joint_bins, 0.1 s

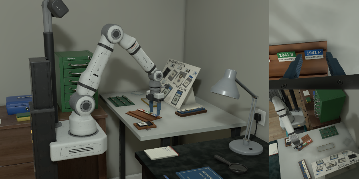R joints -8 21 117 0 41 -9, 509 64 40, 0 0 -100, 30 -95 0, 52. Torso joints 406. Base. Camera -278 -1703 681, 34 91 -25, 94 -35 0

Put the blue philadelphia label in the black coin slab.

128 128 128 128 128 128 121 128 128 128 128
